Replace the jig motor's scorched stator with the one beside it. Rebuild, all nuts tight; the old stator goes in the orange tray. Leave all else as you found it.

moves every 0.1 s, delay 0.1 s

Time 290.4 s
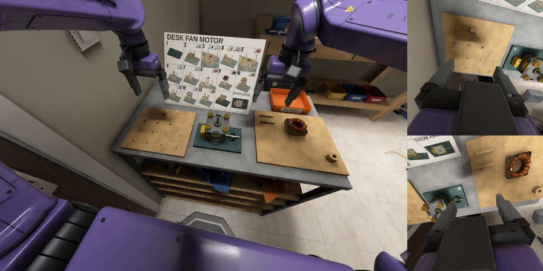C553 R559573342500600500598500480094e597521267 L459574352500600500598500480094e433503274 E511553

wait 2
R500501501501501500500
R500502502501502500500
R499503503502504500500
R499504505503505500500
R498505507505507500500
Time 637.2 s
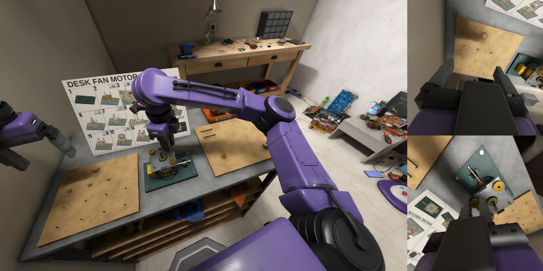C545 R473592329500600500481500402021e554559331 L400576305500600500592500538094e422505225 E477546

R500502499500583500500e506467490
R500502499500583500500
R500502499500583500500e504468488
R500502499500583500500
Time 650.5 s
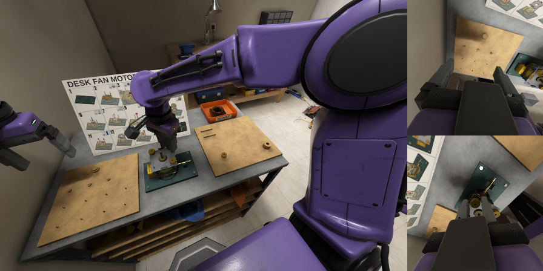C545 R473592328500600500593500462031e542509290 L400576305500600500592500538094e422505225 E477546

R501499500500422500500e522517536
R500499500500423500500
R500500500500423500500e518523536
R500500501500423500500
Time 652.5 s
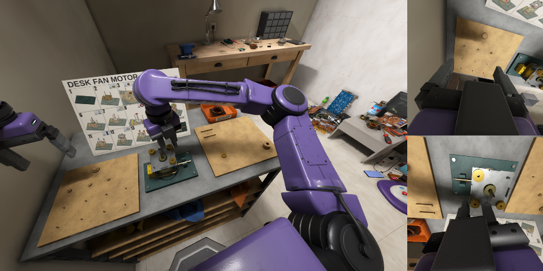C545 R473592328500600500425500434031e556550329 L400576305500600500592500538094e422505225 E477546

R500501500500422500500
R500501500500422500500
R500501500500422499500e490531504
R500500500500422499500
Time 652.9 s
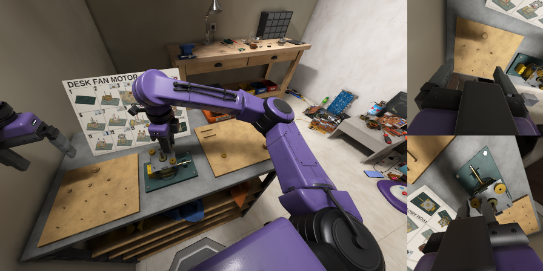C545 R473592329500600500490500401031e554561332 L400576305500600500592500538094e422505225 E477546

R500500500500423500500
R500500500500422500500e489530501
R500500500500426500500
R500500500500446500500
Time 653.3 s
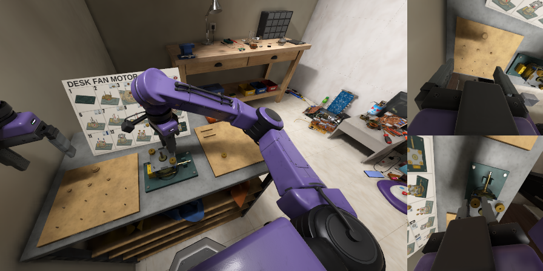C545 R473592328500600500575500434031e550570332 L400576305500600500592500538094e422505225 E477546

R500500500500469500500
hold
hold
hold
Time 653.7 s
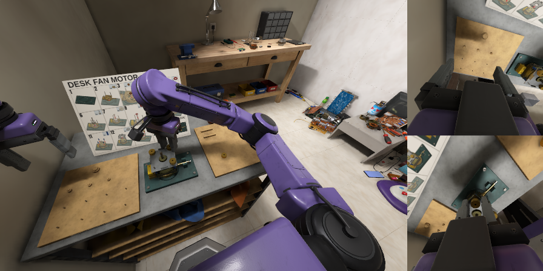C545 R473593329500600500594500466031e549575332 L400576305500600500592500538094e422505225 E477546

hold
R500500500500500500470
hold
hold
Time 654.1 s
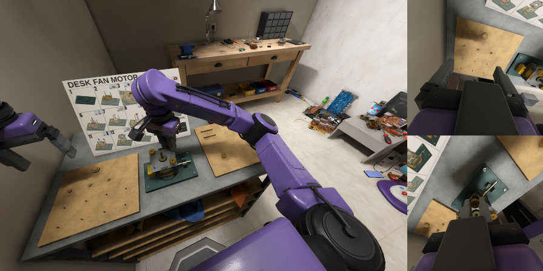C545 R473593329500600500594500466021e548575332 L400576305500600500592500538094e422505225 E477546

hold
R500500500500504500500
R500500500500524500500
R500500500500547500500e507487501
R500500499500566500500 Le501502500
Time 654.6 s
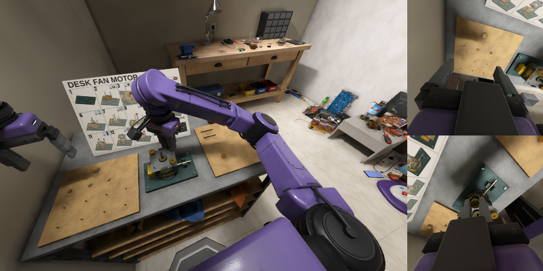C545 R473593329500600500592500461020e549574332 L400576305500600500592500538094e422505225 E477546

R500500499500574500500
R500500499500578500500
R500500499500579500500e511468497
R500500500500579500500
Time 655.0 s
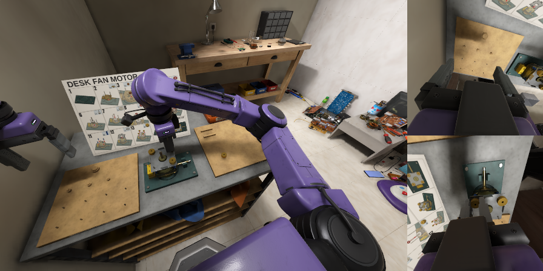C545 R473592328500600500541500409020e552567332 L400576305500600500592500538094e422505225 E477546

R500500500500579500500e509469495
R500500500500579500500
R500500500500579500500
R500500500500579500500e506467490
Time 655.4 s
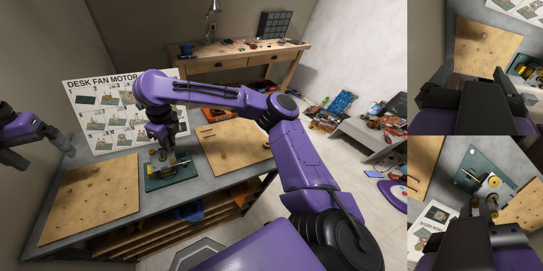C545 R473592329500600500448500414020e555557331 L400576305500600500592500538094e422505226 E477546

R500500500500580500500
R500500499500580500500e503470488
R500500499500579500500
R500500499500579500500
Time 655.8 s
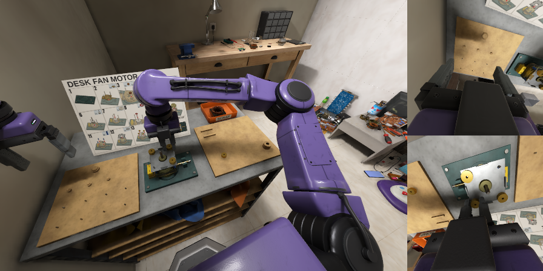C545 R473592329500600500401500484020e557546327 L400576305500600500592500538094e422505225 E477546

R500500499500579500500e500469484
R500500499500579500500
R500500499500579500500e498471482
R500500499500579500500
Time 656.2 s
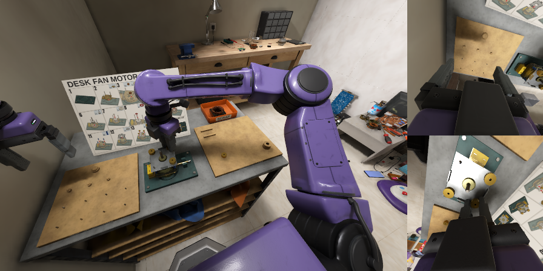C545 R473592328500600500423500564020e557536323 L400576305500600500592500538094e422505225 E477546

R500500499500579500500e495471478
R500500499500579500500
R500500500500579500500e491472475
R500500500500579500500
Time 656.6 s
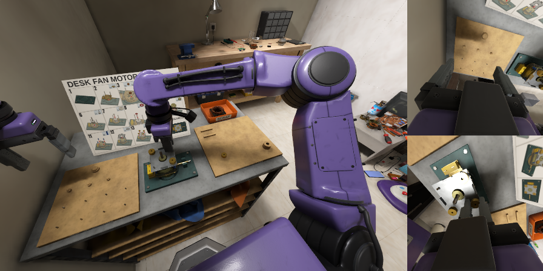C545 R473592328500600500499500600020e555527316 L400576305500600500592500538094e422505225 E477546

R500500500500579500500e488473471
R500500500500579500500
R500500499500579500500e484476467
R500500500500579500500
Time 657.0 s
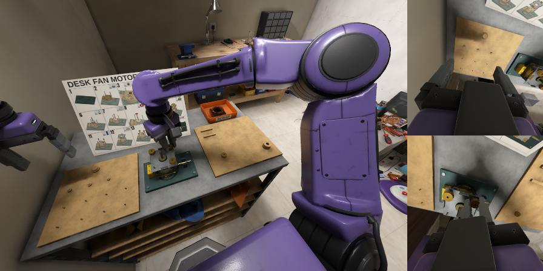C545 R473592329500600500568500574020e552518307 L400576305500600500592500538094e422505225 E477546

R500500500500579500500e480481465
R500500500501579499500
R500500500501579499500e477485464
R500500500501579499500
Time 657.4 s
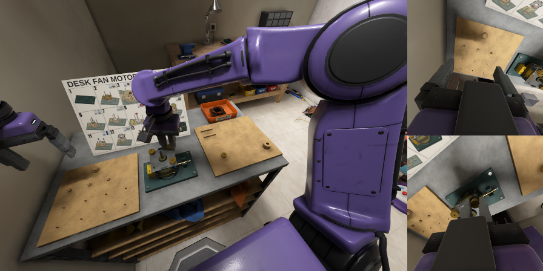C545 R473592328500600500599500486020e546511296 L400576305500600500592500538094e422505225 E477546

R500500500501579500500
R500500500500579500500e474493464
R500500500500579500500
R500500500500579500500
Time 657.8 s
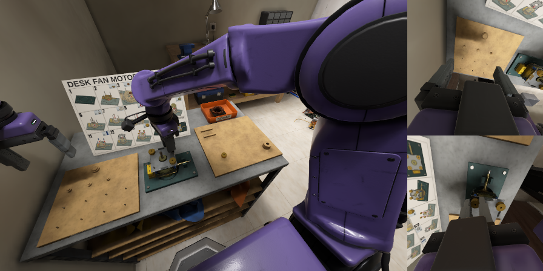C545 R473592328500600500554500416020e538508284 L400576305500600500592500538094e422505225 E477546

R500500500501575499500e475502469
R500500500501555499500
R500500500501532499500
hold
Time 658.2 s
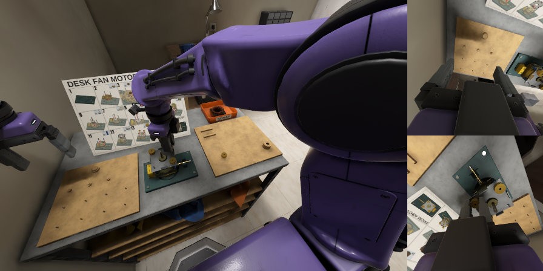C545 R473592329500600500483500402020e531508275 L400576305500600500592500538094e423505225 E477546

hold
hold
hold
R500500500500495500511
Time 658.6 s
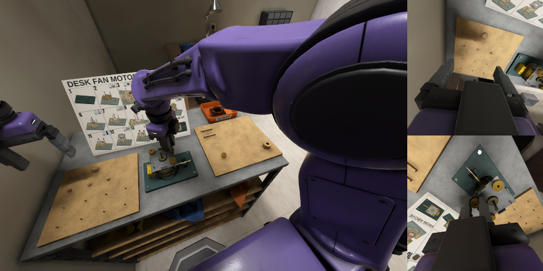C545 R473592329500600500476500403020e530508274 L400576305500600500592500538094e422505225 E477546

R500500500500486500500
R500499500500467500500
R500499500500449500500
R500499500500435500500
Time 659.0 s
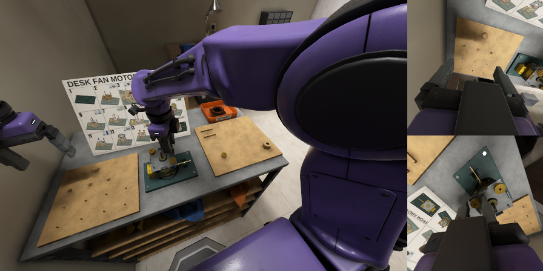C545 R473592329500600500495500400031e531508275 L400576305500600500592500538094e423505225 E477546

R500500500500429500500
R500500500500426500500e525503533
R500500500500426500500
R500500500500426500500
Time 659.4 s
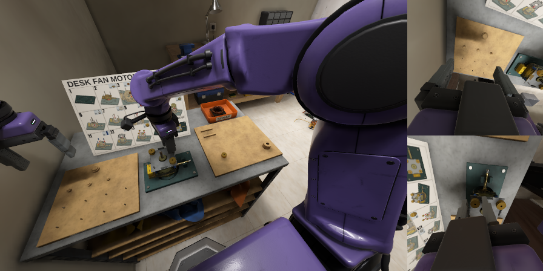C545 R473592328501600500566500425031e537508284 L400576305500600500592500538094e422505225 E477546

R501500500500426500500e524511535
R500500500500425500500
R500500500500425500500
R500500501500426500500e520519535
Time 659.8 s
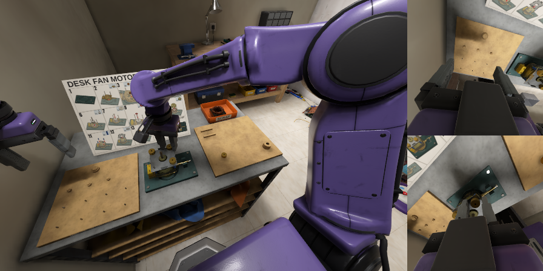C545 R473592328500600500600500496031e545511294 L400576305500600500592500538094e422505225 E477546

R500500501500426500500
R500499501499426500500
R500499500500426500500e514524532
R500499500500426500500
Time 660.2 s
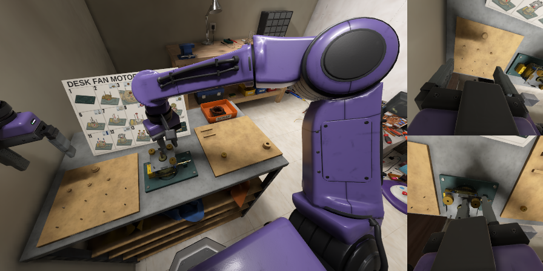C545 R473592328500600500571500570031e551516305 L400576305500600500592500538094e422505225 E477546

R500500500500426500500
R500500500500425500500e509528527
R500500500500425500500
R500500501500425500500
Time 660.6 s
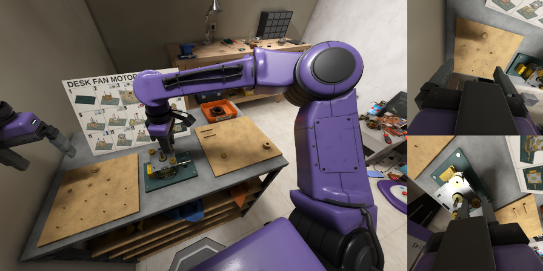C545 R473592328500600500509500600031e555524314 L400576305500600500592500538094e422505225 E477546

R501500501500430500500e504528521
R500500500500448500500
R500500500
hold
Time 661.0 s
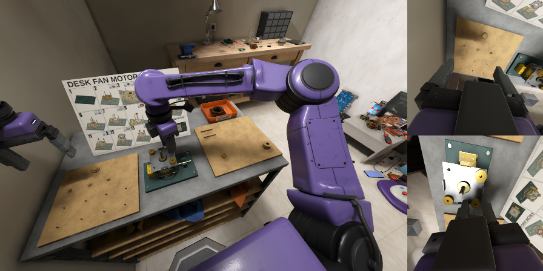C545 R473592328500600500434500575031e557533321 L400576305500600500592500538094e422505225 E477546

hold
hold
hold
R500500500500500500469
hold
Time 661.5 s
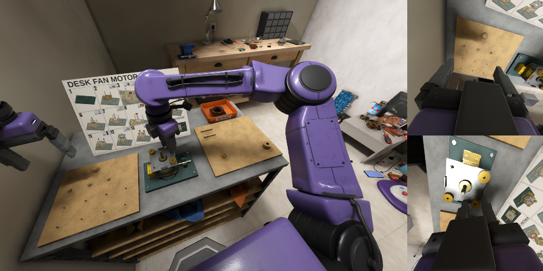C545 R473592329500600500430500571031e557534321 L400576305500600500592500538094e422505225 E477546

hold
hold
R500500500500504500500
R500500500500523500500
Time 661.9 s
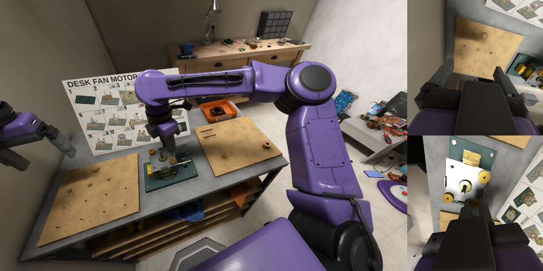C545 R473592329500600500430500571020e557534321 L400576305500600500592500538094e422505225 E477546

R500500500500545500500e497483488
R500500500500562500500
R500500500500570500500e494474479
R500500500500573500500
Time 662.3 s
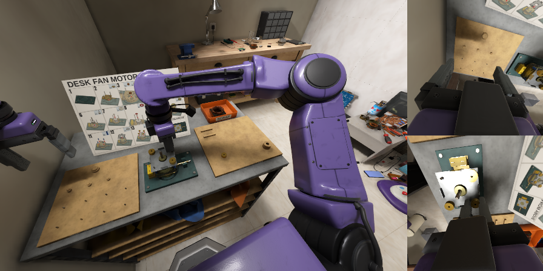C545 R473592329500600500469500595020e556530319 L400576305500600500592500538094e422505225 E477546

R500500499500575500500e491473475
R500500499500575500500
R500500499500575500500e488475472
R500500499500575500500
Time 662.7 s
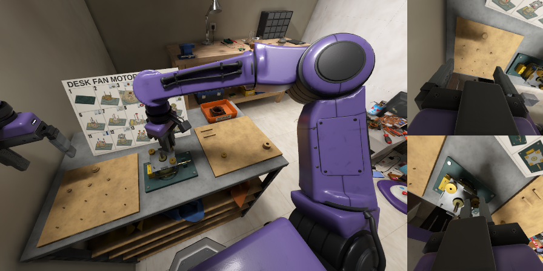C545 R473592328500600500547500588020e554521311 L400576305500600500592500539094e422505225 E477546

R500500499500575500500e484478469
R500500499500575500500
R500500499500575500500e481482467
R500500499500575500500
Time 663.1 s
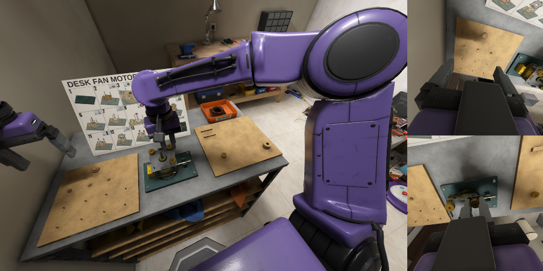C545 R473592329500600500593500536020e549514301 L400576305500600500592500538094e422505225 E477546

R500500499500575500500
R500500499500575500500e477488466
R500500499500571500500
R500500499500553499500
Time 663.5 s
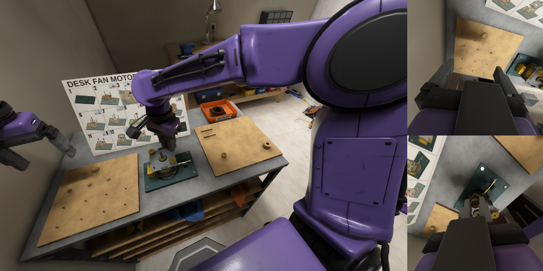C545 R473592329500600500585500448020e543509290 L400576305500600500592500539094e422505225 E477546

hold
hold
R500500500500505500500
hold
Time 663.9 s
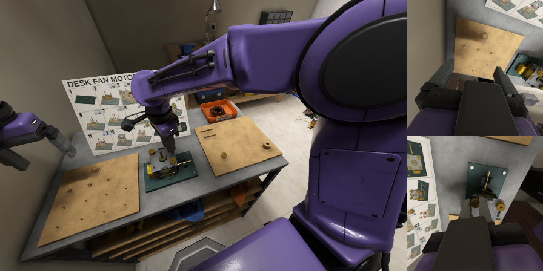C545 R473592329500600500562500422021e538508284 L400576305500600500592500538094e423505225 E477546

hold
R500500500500507500500
R500500500500512500500
R500500500500517500500
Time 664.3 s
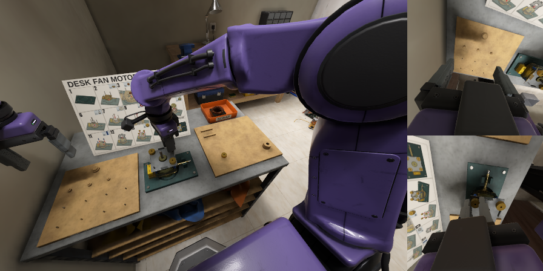C545 R473592329500600500560500420021e538508284 L400576305500600500592500538094e422505225 E477546

R500500500500518500500
R500500500501519500500
R500500500501518500500
R500500500500514500500
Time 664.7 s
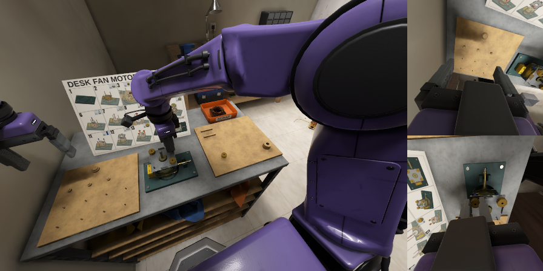C545 R473592329500600500546500411021e536508282 L400576305500600500592500538094e422505225 E477546

R500500500500509500500
hold
hold
hold
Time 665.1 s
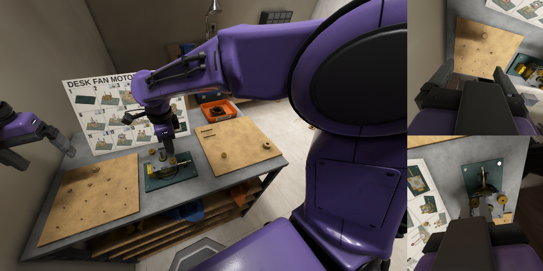C545 R473592329500600500536500407021e535507280 L400576305500600500592500538094e422505225 E477546

R500500500500501500510
hold
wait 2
R500498500500499500500
R500487500500494500500
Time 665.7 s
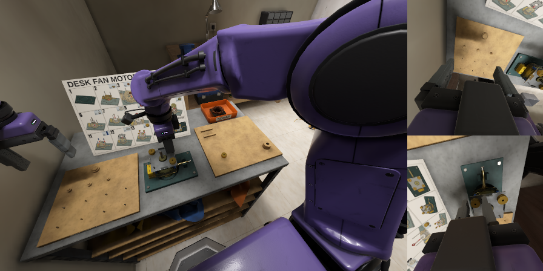C545 R473592329500600500535500406031e535507280 L400576305500600500592500538094e422505225 E477546

R502475500500486500500
R511472501500470500500e527495509
R523477502500453500500e540496517
R534487503500440500500e551498524
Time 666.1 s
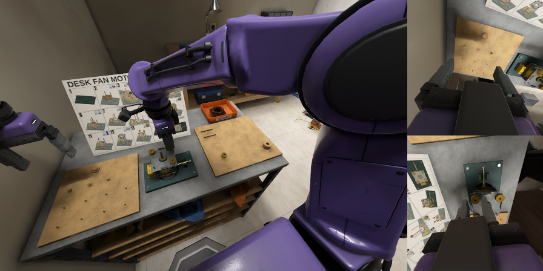C545 R473588329500600500543500409031e538507281 L400576305500600500592500538094e423505225 E477546

R542494505500432500500e559503530
R545498505500428500500e567512538
R546499505500427499500e569520539
R546500505500427499500e567526536
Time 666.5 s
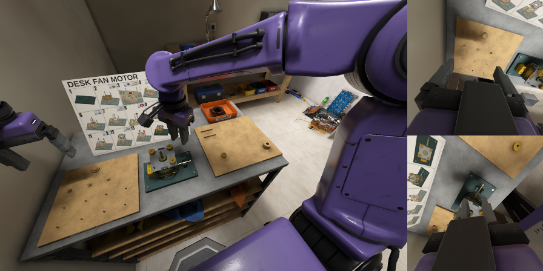C545 R484584329500600500588500452031e556507289 L400576305500600500592500538094e422505225 E477546

R547500506500427499500e563530530
R547500506500426499500e560533526
R547500505500426499500e557537522
R547500505500426499500e554540518
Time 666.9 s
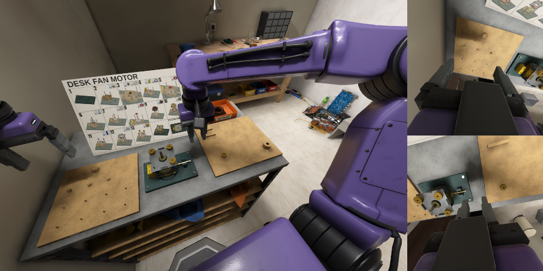C545 R500583331500600501592500540031e577515299 L400576305500600500592500538094e422505225 E477546

R546501505500426499500e550543514
R544504505500427499500e545544511
R540508504500427499500e539544510
R533520504500431499500e532543510
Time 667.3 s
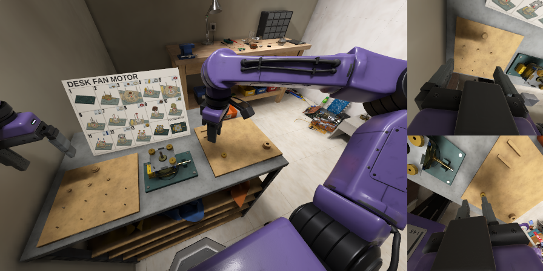C545 R512583332499600501544500590031e594528304 L400576305500600500592500538094e422505225 E477546

R525532503500437499500e525542510
R516543502500445499500e517537510
R508546500500454499500e510529509
R504535500500469499500
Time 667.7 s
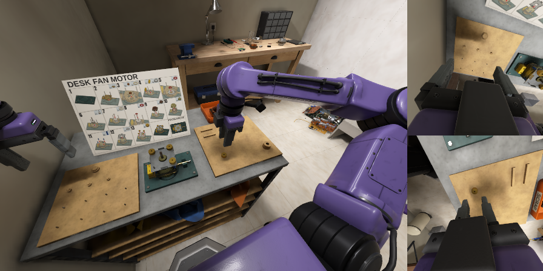C545 R523592334499600500465499594031e603542308 L400576305500600500592500538094e422505225 E477546

R501520499500483499500
hold
hold
R500501500500499500500
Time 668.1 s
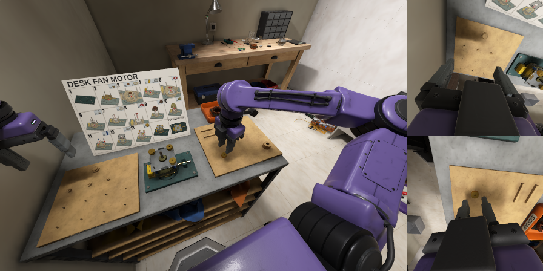C545 R524600334500600500441500581031e604546309 L400576305500600500592500538094e422505225 E477546

hold
R500500500
R500502500
R500512500
R501525500
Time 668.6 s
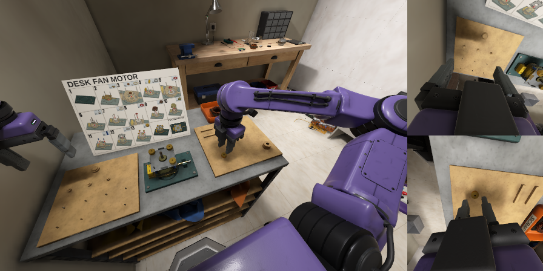C545 R524601334500600500441500580031e604547309 L400576305500600500592500538094e422505225 E477546

R501532500
R501531501
R500521500
hold
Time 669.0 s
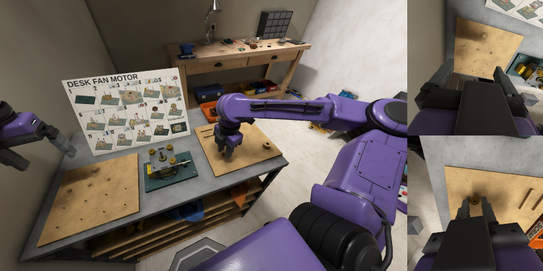C545 R524610334500600500441500581031e604549310 L400576305500600500592500538094e422505225 E477546

hold
hold
R500501500
hold
R500500500500500500469
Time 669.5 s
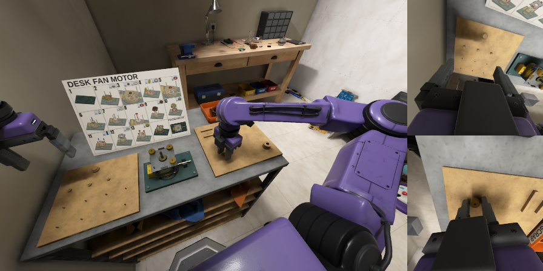C545 R524612334500600500441500581031e605550311 L400576305500600500592500538094e422505225 E477546

hold
hold
hold
R500497500500499500500
R500482500500491500500
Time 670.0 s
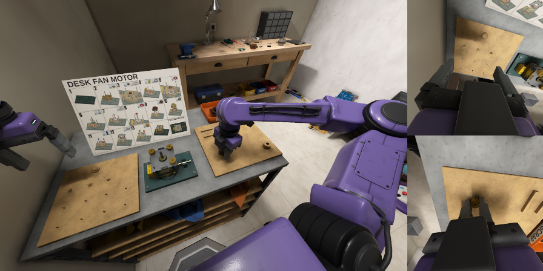C545 R524612334500600500441500581021e605550311 L400576305500600500592500538094e422505225 E477546

R500464500500482500500
R500445500500470500500e499488495
R498435499500460500500e496485496
R492435496500450500500e490482499
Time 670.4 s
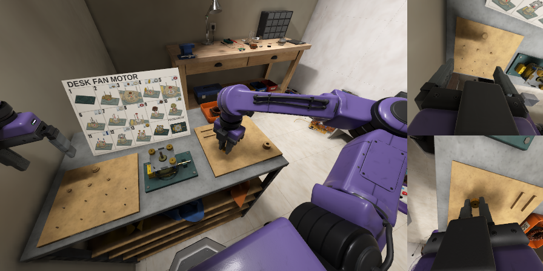C545 R524601334500600500425500567021e605548310 L400576305500600500592500538094e422505225 E477546

R484443493500443500500e483481504
R471459488500435499500e474483512
R460476483500428499500
R451489479499423499500
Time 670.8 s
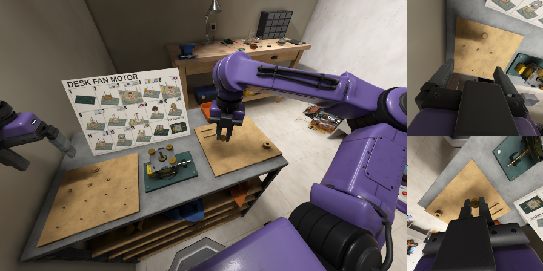C545 R519584332500600501401500511021e600543310 L400576305500600500592500538094e422505225 E477546

R445496477499420500500
R443499476499419501500e451504528
R442500475499419501500e446510529
R442501475499420501500e443515527
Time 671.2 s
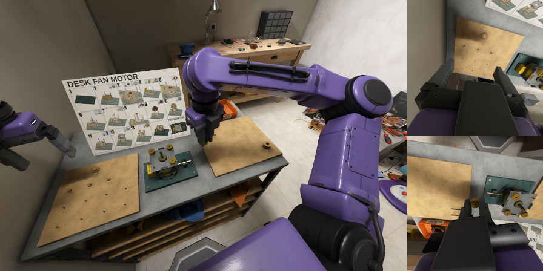C545 R505582326501600500420501440021e586540318 L400576305500600500592500538094e422505225 E477546

R442501475499420501500e439518524
R442501475499420501500e436520520
R442501475499419501500e433524516
R442501475500419501500e432528512
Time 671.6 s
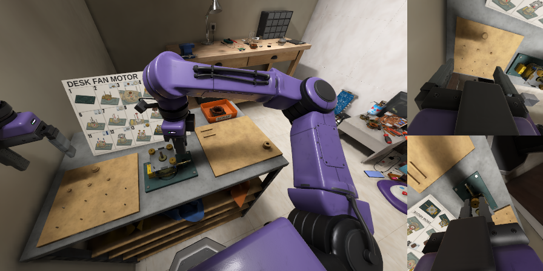C545 R484581318501600500506500400021e568544326 L400576305500600500592500539094e423505225 E477546

R444502476500421501500e431529506
R452509480500433501500e442532503
R464517485499449501500e457534502
R478521491500468501500e474530502
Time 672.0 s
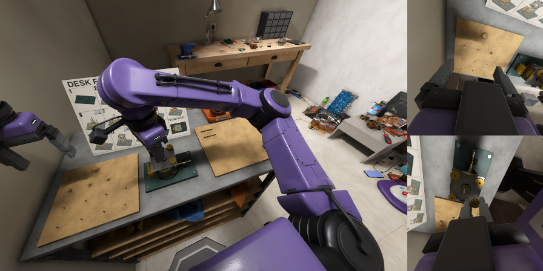C545 R468583311501600500577500436021e547552329 L400576305500600500592500538094e423505225 E477546

R490520495e486523502
R496513498
R499507499500498500500
hold
